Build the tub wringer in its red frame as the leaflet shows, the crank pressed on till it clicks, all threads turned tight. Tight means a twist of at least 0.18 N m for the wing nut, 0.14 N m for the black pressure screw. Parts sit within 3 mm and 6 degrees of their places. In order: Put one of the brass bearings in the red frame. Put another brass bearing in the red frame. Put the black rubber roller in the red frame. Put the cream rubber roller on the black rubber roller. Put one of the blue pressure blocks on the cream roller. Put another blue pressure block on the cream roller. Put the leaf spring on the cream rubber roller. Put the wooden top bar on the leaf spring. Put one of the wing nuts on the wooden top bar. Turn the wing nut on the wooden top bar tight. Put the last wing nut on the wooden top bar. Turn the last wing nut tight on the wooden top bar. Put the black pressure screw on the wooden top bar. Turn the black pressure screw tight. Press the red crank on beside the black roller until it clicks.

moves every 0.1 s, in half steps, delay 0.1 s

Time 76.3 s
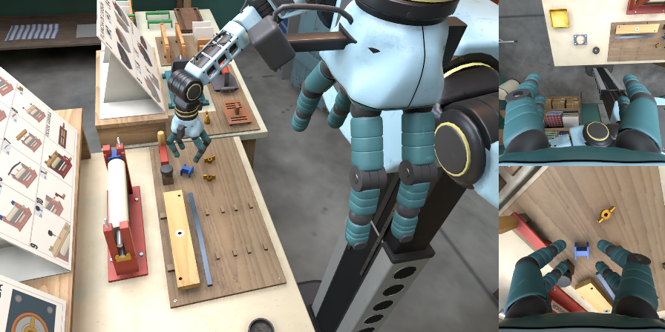C544 R471689460500600500596499471043t519470631i519529631m481529631r481471631e522596503 L526554312500600500477500597112t519566631i519434631m481434631r481566631e579536270

R503500500
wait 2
R503508500t500501500i500499500m500499500r500501500
R501518498
R501532498
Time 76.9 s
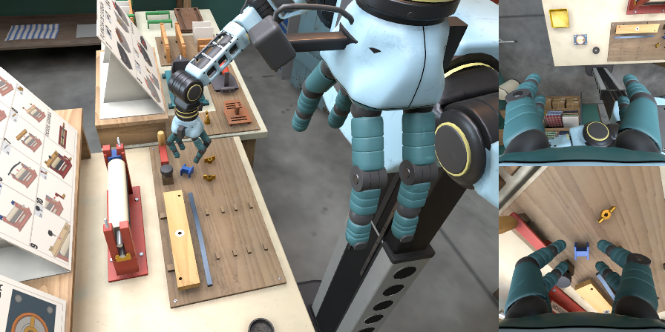C544 R471690460500600500596500471042t519471631i519529631m481529631r481471631e522597503 L526554311500600500477500597112t519566631i519434631m481434631r481566631e579536270

R501540498502502501500
R501542498
R501538498
R503530500
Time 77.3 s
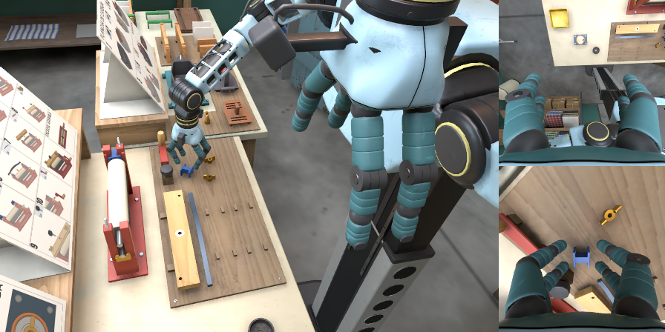C544 R471696460500600500595500470041t519471631i519529631m481529631r481471631e521600500 L526554311500600500477500597112t519566631i519434631m481434631r481566631e579536270

R502520501
hold
hold
R502500501
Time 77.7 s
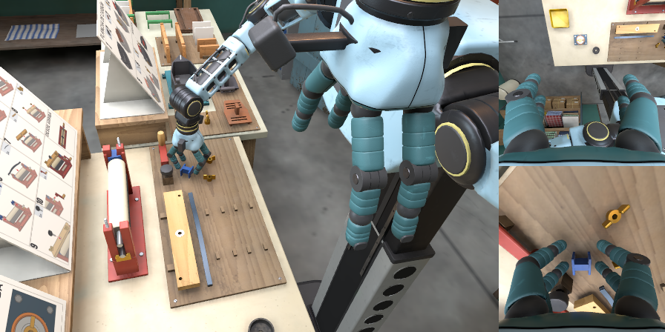C544 R471701460500600500595500470041t519471631i519529631m481529631r481471631e521603498 L526554311500600500477500597112t519566631i519434631m481434631r481566631e579537270

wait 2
Rt500506500i500490500m500490500r500510500
hold
Rt500506500i500495500m500495500r500505500
Rt500506500i500496500m500496500r500504500
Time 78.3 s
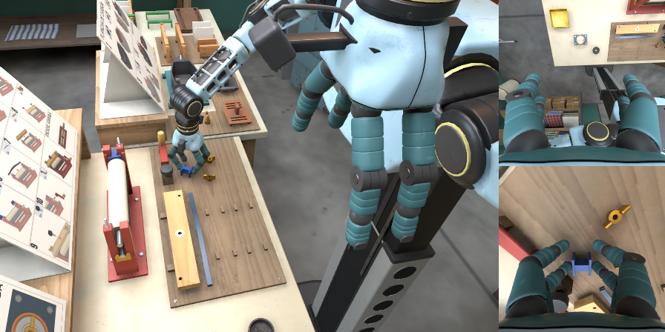C544 R471701460500600500595500470029t519476631i519521631m481522631r481478631e521603498 L526554311500600500477500597112t519566631i519434631m481434631r481566631e579537270

Rt500505499i500494498m500493498r500507498
Rt500514494i500477490m500476490r500524490
Rt500523488i500464480m500463479r500538479
Ri500469482m500463479r500537479
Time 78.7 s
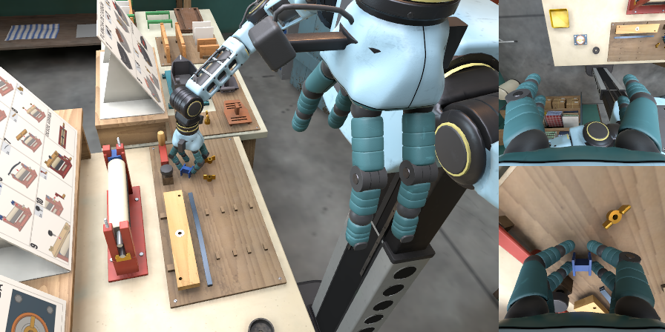C544 R471701460500600500595500470007t519486628i519510627m481520631r481480631e521603498 L526554311500600500477500597112t519566631i519434631m481434631r481566631e579536270

R503494500t500491505i500515507m500499501r500501501
R503486500m500499501r500501501
R501472498t500490505i500517507m500498501
R501454496500504500500r500504500
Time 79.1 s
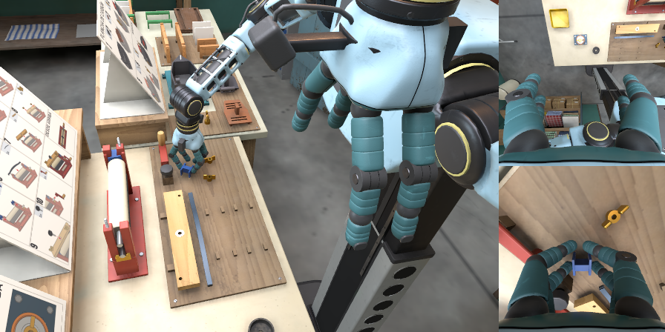C544 R471699460500600501595500470012t519484631i519512630m481521632r481479632e521602499 L526554311500600500477500597112t519566631i519434631m481434631r481566631e579536270

R497438483500512500500m500495499
R494422468500520500500t499500500r500505499
R489412445498528499500m500494499r500505498
R484406424498532499500r500506498
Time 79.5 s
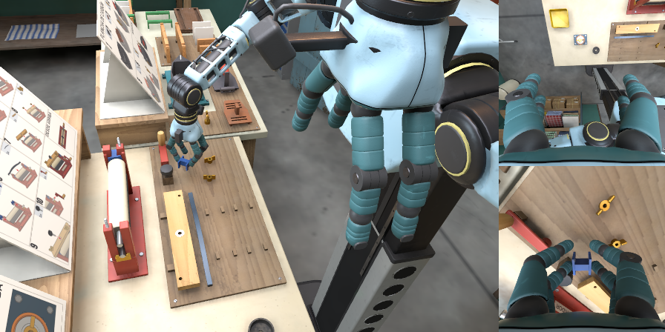C544 R470686455499600501592501461021t518481631i519519631m481521632r481479632e521598502 L526554312500600500477500597112t519566631i519434631m481434631r481566631e579536270

R481408404498536499500m500494498
R477412389500538500500m500493498r500507498
R475418382500540500500t501500500
R474422377500540500500m500492498
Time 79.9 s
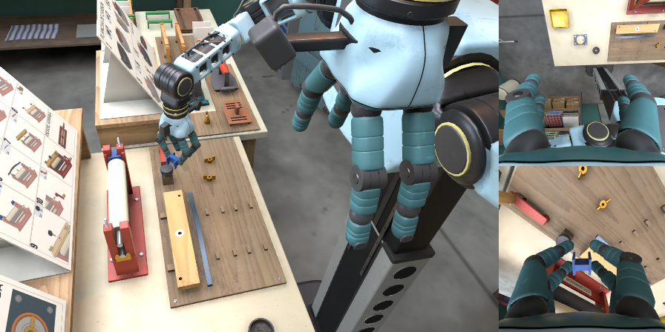C544 R466673440500600500583501444021t518481631i519519631m481521632r481479632e517600498 L526554312500600500477500597112t519566631i519434631m481434631r481566631e579536270

R474426377500540500500m500492497r500508497
R474430374498540499500
R472436373498538499500m500491497r500509497
R472440370500538500500
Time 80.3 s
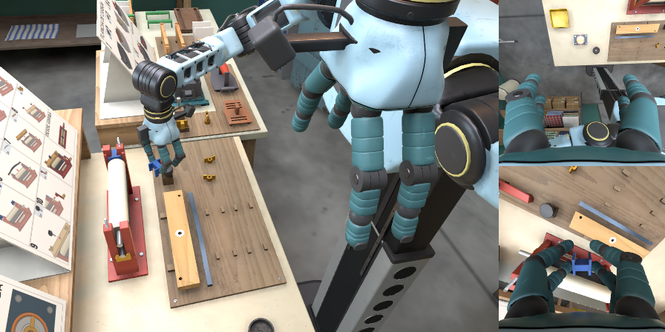C544 R460659415500600500564500423021t519481631i519519631m481521632r481479631e505608477 L526554311500600500477500597112t519566631i519434631m481434631r481566631e579536270

R472444370499538502500r500510497
R470448369499538502500m500490497
R470458371499538502500
R472468375499536502500r500511497
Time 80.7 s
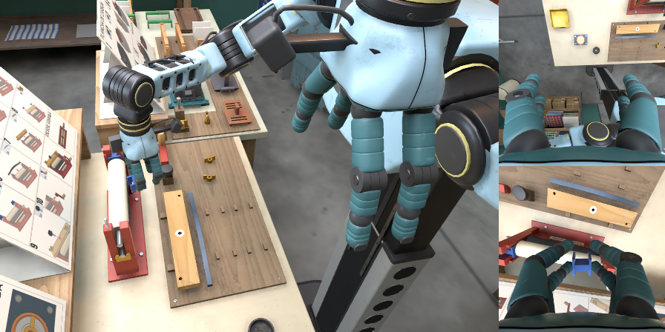C544 R455651395501600500547500412021t519481631i519519631m481521632r481479631e498609461 L526554311500600500477500597112t519566631i519434631m481434631r481566631e579536270

R474484394499532502500m500489497
R478502419499524502500m500489496r500512496
R485522449499516502500m500488496
R492536477499510502500r500512496
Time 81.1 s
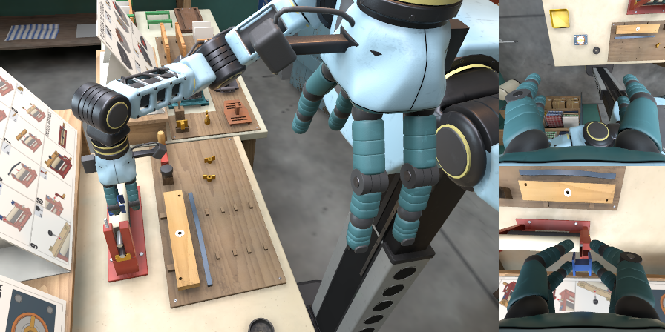C544 R450648377501600501530501405021t519481631i519519631m481521631r481479631e493605441 L526554311500600500477500597112t519566631i519434631m481434631r481566631e579537270

R498542493
R499538502m500487496r500513496
R500528503
R500514503
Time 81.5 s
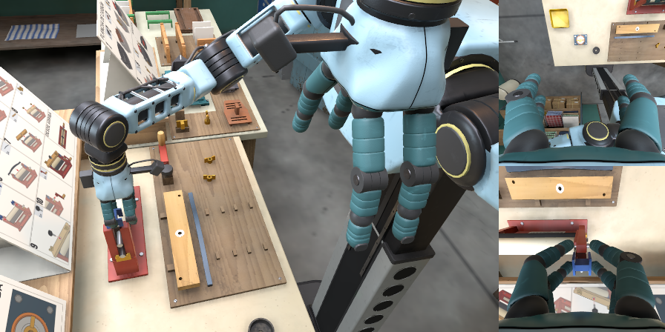C544 R449655375501600501527500404021t519481631i519519631m481520631r481480631e494605436 L526554311500600500477500597112t519566631i519434631m481434631r481566631e579536270

R502506504499500502500m500486496r500514496
hold
Rm500486495r500515495
hold
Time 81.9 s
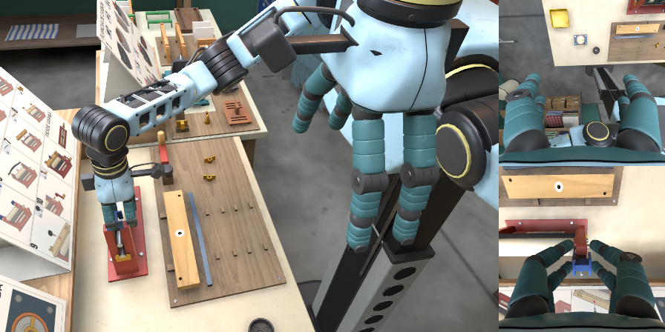C544 R449657375500600500527500404021t519481631i519519631m481520632r481480631e494605437 L526554311500600500477500597112t519566631i519434631m481434631r481566631e579537270

Rm500485495
R502498501
R502500501r500516495
R500504503m500484495
R502510504499500502500
R502516504m500484494r500517494
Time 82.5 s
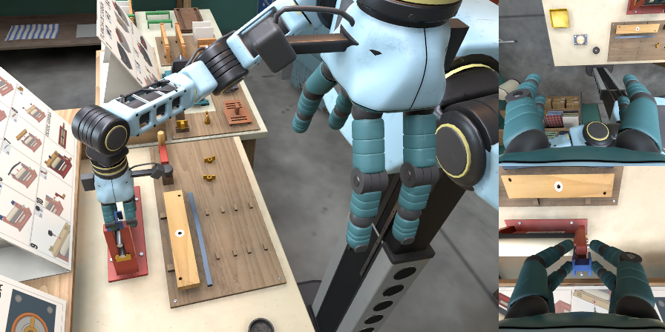C544 R449657375500600500527500404021t519481631i519519631m481520631r481480631e494606437 L526554311500600500477500597112t519566631i519434631m481434631r481566631e579537270

R502522504m500483494
R502526504
R503528502r500518494
R503530502
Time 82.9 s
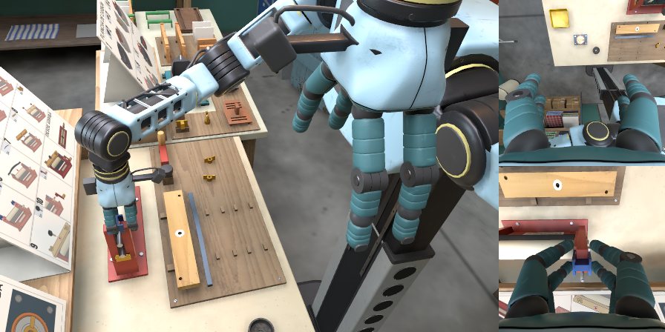C544 R449661375500600500527500404021t519481631i519519631m481520631r481480631e495607437 L526554311500600500477500597112t519566631i519434631m481434631r481566631e579537270

R500528503m500482494
R500522503
R500514503m500482493r500519493
Rm500481493
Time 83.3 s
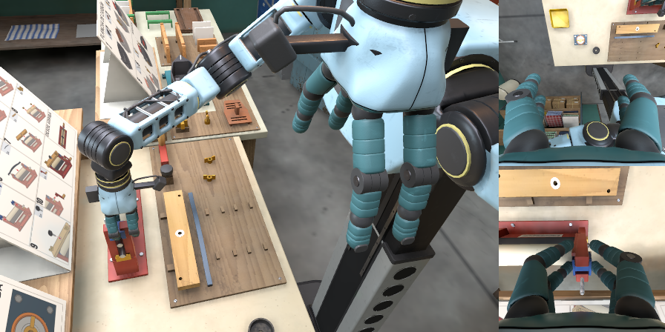C544 R449666375500600500527500404021t519481631i519519631m481520631r481480632e496607436 L526554311500600500477500597112t519566631i519434631m481434631r481566631e579537270

hold
hold
Rt500489500i500511500m500492495r500508495
Rm500494495r500506495
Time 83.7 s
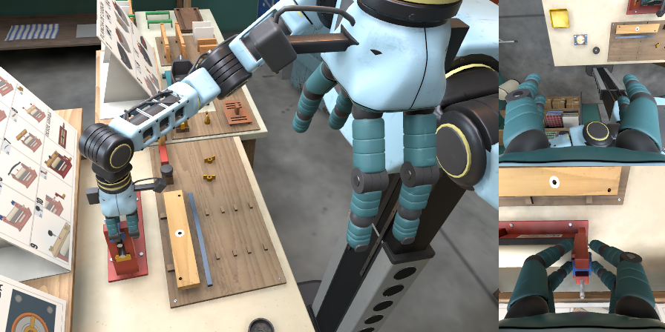C544 R449666375499600500527500404022t519481631i519519631m481520631r481480631e496607436 L526554311500600500477500597112t519566631i519434631m481434631r481566631e579537270

Rm500496496r500505496
Rm500497497r500503497
Rm500498499r500502499
Rm500500499r500500499
Rm500501500r500499500
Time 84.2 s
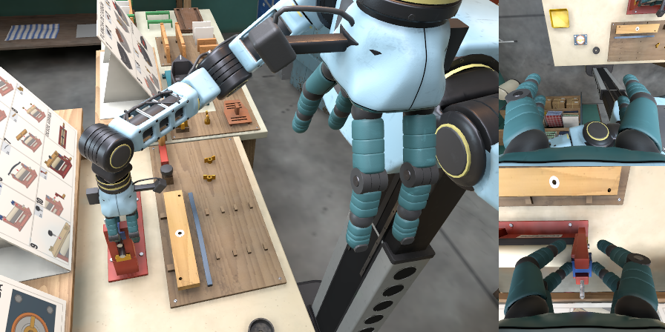C544 R449667375500600500527500404043t519470631i519530631m481522629r481478629e496607436 L526554311500600500477500597112t519566631i519434631m481434631r481566631e579537270

Rm500502501r500497501
R502492504m500503501r500496501
R502482504m500505502r500495502
R503468502m500506502r500494502
R502454501
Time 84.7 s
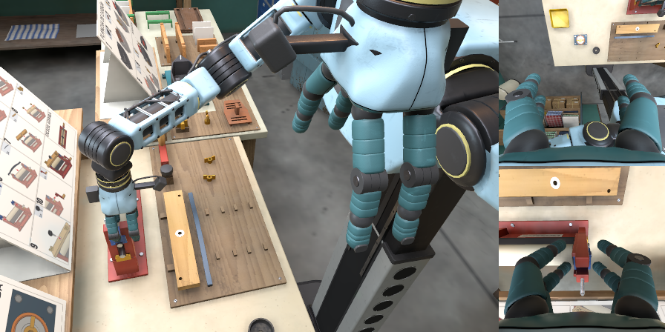C544 R449664375500600500527500404043t519470631i519530631m481526630r481474630e496607436 L526554311500600500477500597112t519566631i519434631m481434631r481566631e579537270

R506446505500506500500
R513448509499512502500
R533462519498528503500
R558480535496552505500
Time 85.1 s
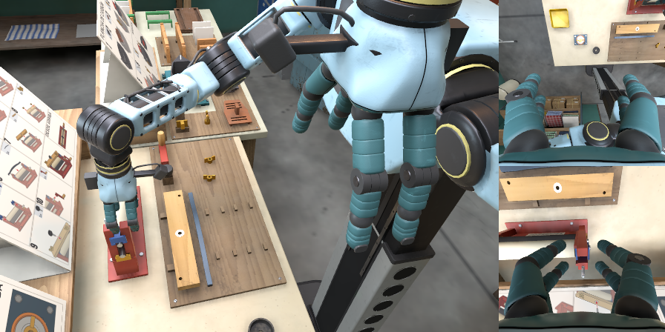C544 R451655376498600499520499402043t519470631i519530631m481529631r481471631e496608440 L526554311500600500477500597112t519566631i519434631m481434631r481566631e579537270

R581506555496576505500
R599532571494596505500
R606556578491608506500
R605572580490614507500
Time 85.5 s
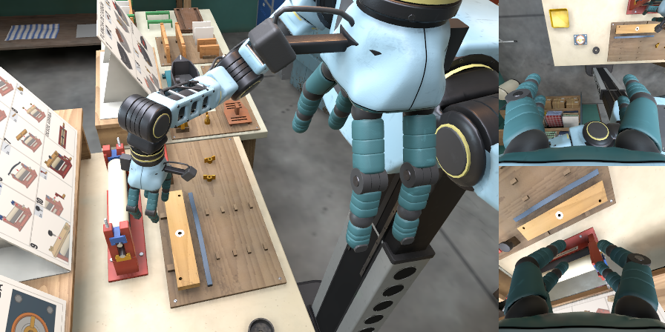C544 R467659386493600497469495405043t519470631i519530631m481529631r481471631e508619453 L526554311500600500477500597112t519566631i519434631m481434631r481566631e579537270

R596588576487616508500
R586600568485614507500
R569604555485602507500
R549600538486586505500
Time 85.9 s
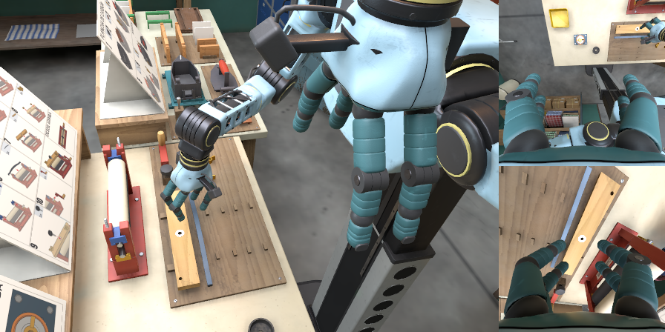C544 R480673397487599496420487441043t519470631i519530631m481529631r481471631e526626462 L527554311500600500477500597112t519566631i519434631m481434631r481566631e579537270

R528584523490560503500
R514560511494534501500
R506536505499514502500
R503516502499504502500
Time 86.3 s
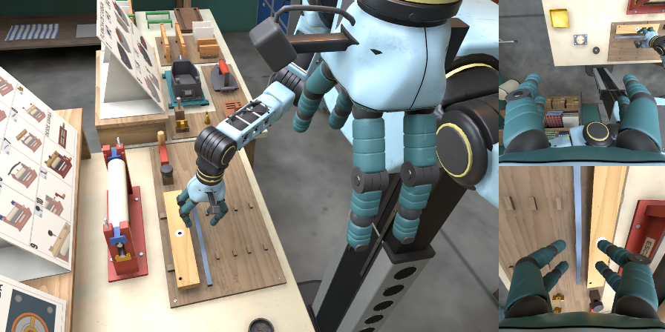C544 R485688400484599496405483473043t519470631i519530631m481529631r481471631e539629464 L526554311500600500477500597112t519566631i519434631m481434631r481566631e579536270

R502506501
hold
hold
hold
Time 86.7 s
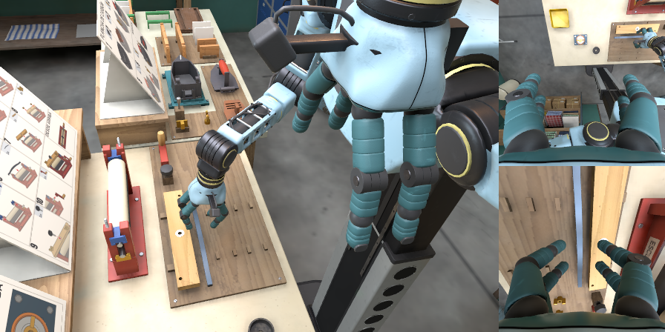C544 R485689400483598495405483473043t519470631i519530631m481529631r481471631e540629464 L526554311500600500477500597112t519566631i519434631m481434631r481566631e579536270

hold
R500506503t500511500i500489500m500495500r500505500
R500516503
R500526503t500506500i500495500m500495500r500505500
R502534504t500503500i500496500m500494500r500506500
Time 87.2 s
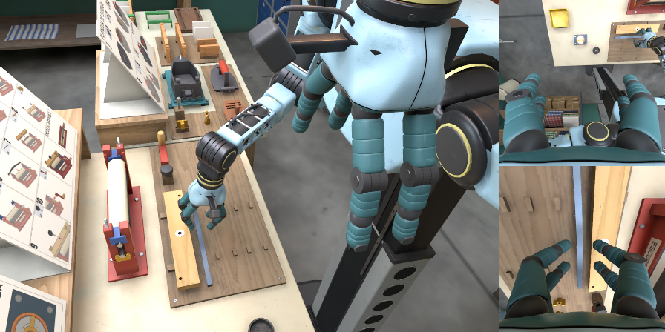C544 R485691400483599495405483473025t519480631i519521631m481525631r481475631e540629464 L526554311500600500477500597112t519566631i519434631m481434631r481566631e579536270

R503538502i500498500m500494500r500506500
R503540502t500504499i500495499m500496499r500504499
R502534501t500511496i500484495m500485495r500515495
R500524503t499500500i500499500m500498500r500502500
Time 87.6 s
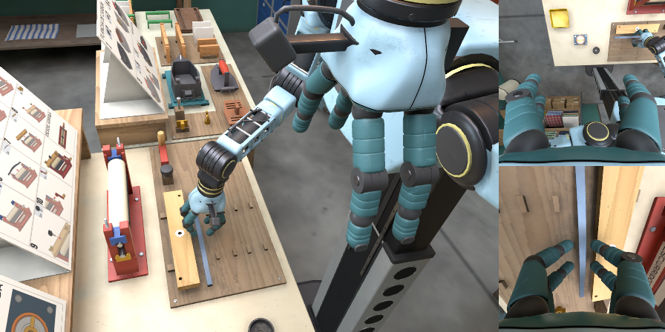C544 R485697400483599496405483473021t519481631i519519631m481520631r481480631e540629463 L526554311500600500477500597112t519566631i519434631m481434631r481566631e579536270

R500514503t500498501
Ri500508502m500505502r500495502
Ri500506502
Rt500499500i500503501
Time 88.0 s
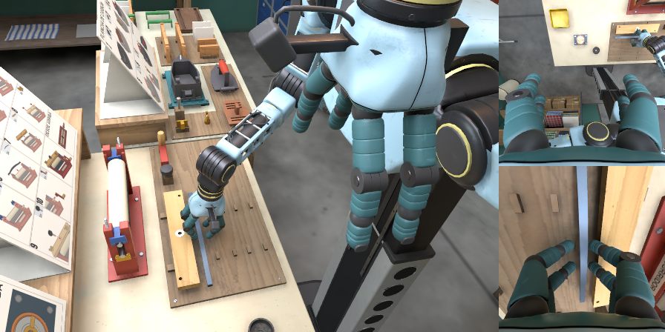C544 R485700400483598495405483473021t519482631i519519631m481518631r481482631e540629462 L526554311500600500477500597112t519566631i519434631m481434631r481566631e579536270

Ri500501500
Ri500501500
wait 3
R502500501t500505500i500495500m500495500r500505500
hold
Rt500505500
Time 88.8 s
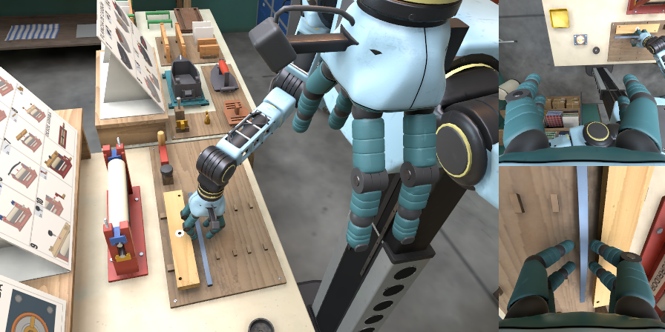C544 R485700400483598495405483473018t519483631i519517631m481517631r481483631e540629462 L526554311500600500477500597112t519566631i519434631m481434631r481566631e579536270

Rt500505500i500495500m500495500r500505500
Rt500505500i500495500m500495500r500505500
Rt500505500i500495500m500495500
Rt500507497i500490496m500490496r500510496
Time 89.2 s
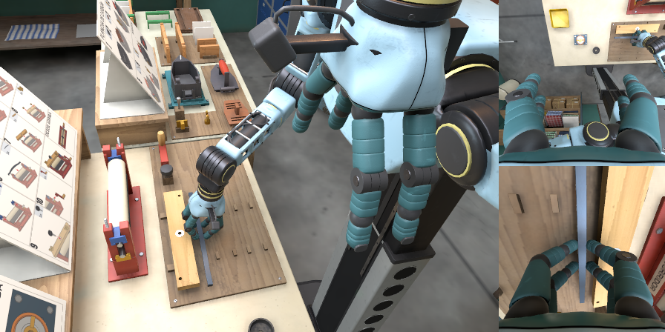C544 R485700400483598495405483473009t519488632i519513632m481513632r481488631e540629462 L526554311500600500477500597112t519566631i519434631m481434631r481566631e579536270

Rt500520488i500469481m500469481r500529482
Rt500531477i500456462m500455462r500543463
Rt500534475i500453456m500453456r500545457
R502494501t500532476
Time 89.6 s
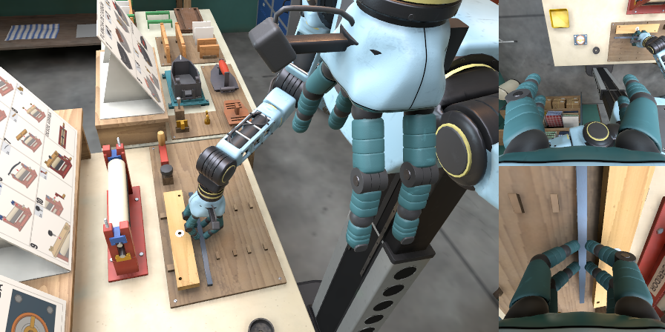C544 R485700400483598495405483473005t519491630i519511631m481511631r481490630e540629462 L526554311500600500477500597112t519566631i519434631m481434631r481566631e579536270

R502484501t500532477r500544458
R500468503r500544459
R498450503
R489430504
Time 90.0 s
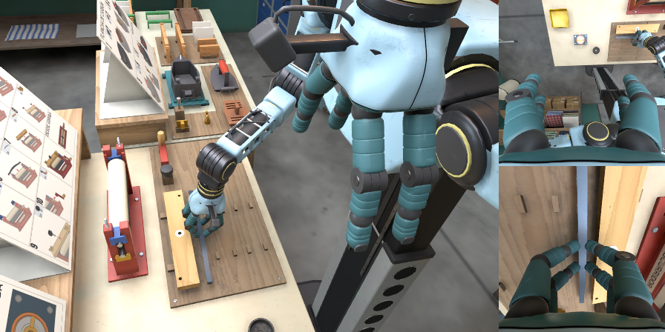C544 R485695400483598495405483473004t519491629i519511631m481511631r481490630e540629463 L526554311500600500477500597112t519566631i519434631m481434631r481566631e579536270

R475408504
R456392505
R439382505
R424382506
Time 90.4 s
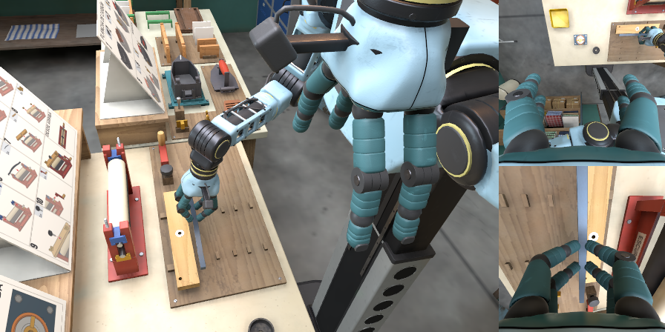C544 R480680401483598495405482473004t519491629i519511631m481511631r481490630e538629464 L526554311500600500477500597112t519566631i519434631m481434631r481566631e579536270

R412384508
R401390509
R396396510
R391406509
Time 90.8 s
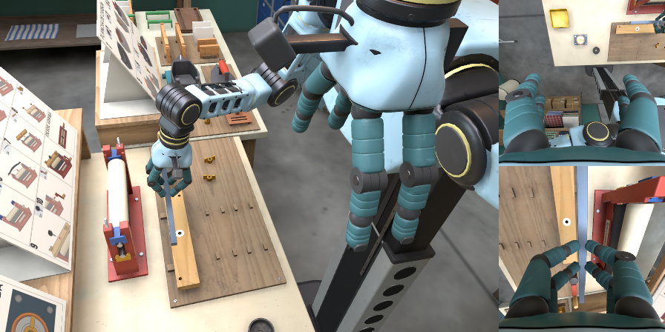C544 R464661402483599495405483473004t519491629i519511631m481511631r481490630e526627460 L526554311500600500477500597112t519566631i519434631m481434631r481566631e579536270

R390418508t499531478i500454456m500454456
R395438507
R411464506
R434492506
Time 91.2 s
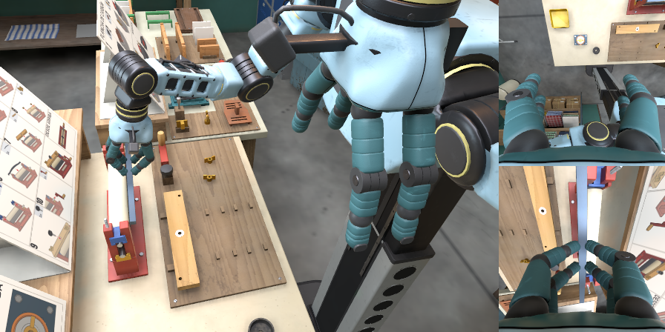C544 R445648404484599495405483473004t518491629i519511631m481511631r481490630e510620454 L526554311500600500477500597112t519566631i519434631m481434631r481566631e579537270

R459520505
R480534503
R493534502
R500526503
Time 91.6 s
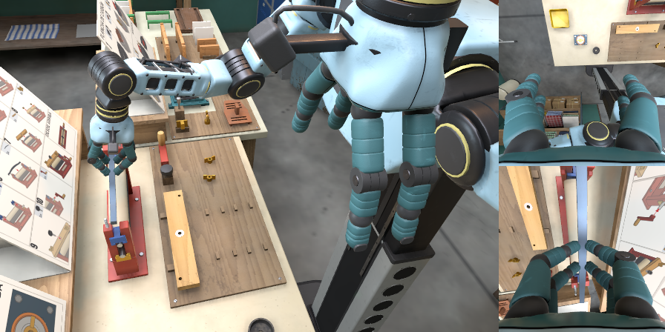C544 R437651404484599495405483473004t518491629i519511631m481511631r481490630e505617451 L526554311500600500477500597112t519566631i519434631m481434631r481566631e579537270

hold
R503506502
hold
hold
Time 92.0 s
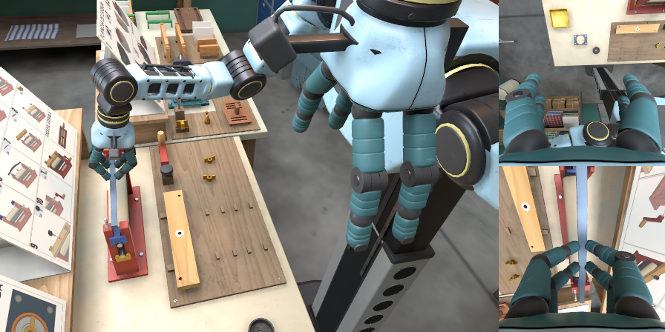C544 R437654404483599495405483473004t518491629i519511631m481511631r481490630e506618452 L526554311500600500477500597112t519566631i519434631m481434631r481566631e579537270

hold
R500502500502500497500
R499506502504500491500
R497514500505500489500t501531479i500454455m500454455
R497522500504500488500
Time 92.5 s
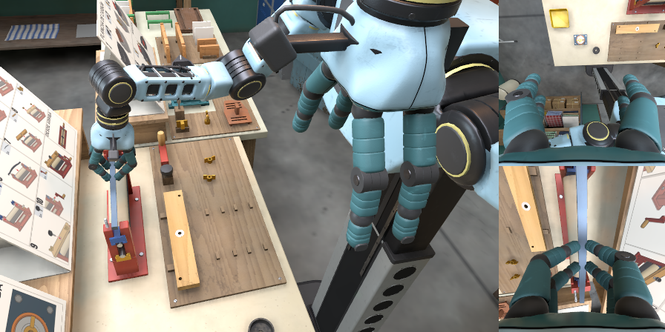C544 R437655404486599497405486473004t518491629i519511631m481511631r481490630e504616450 L526554311500600500477500597112t519566631i519434631m481434631r481566631e579537270

R500528500
R502530501
R503530502
R503526502
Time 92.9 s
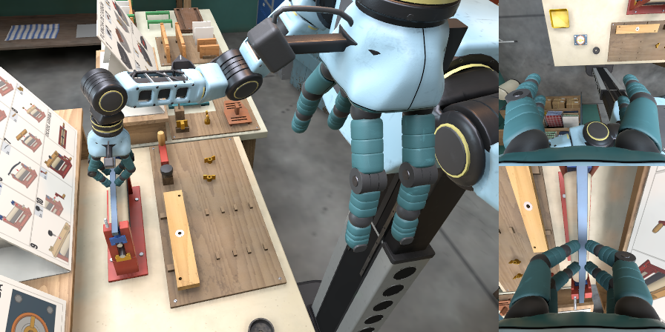C544 R437660404491600498404491473004t519491630i519511631m481511631r481490630e504616449 L526554311500600500477500597112t519566631i519434631m481434631r481566631e579537270

R503520502
R502514501
hold
hold
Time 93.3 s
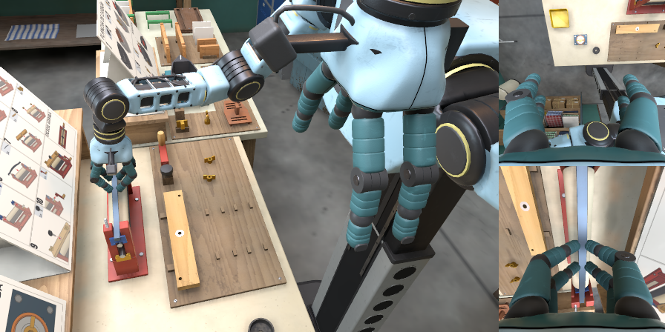C544 R437663404491600498404491473004t519491630i519511631m481511631r481490630e504617448 L526554311500600500477500597112t519566631i519434631m481434631r481566631e579537270

hold
hold
Rt500517491i500471482m500471482r500527483
Rt500501500i500501500m500499500r500499500
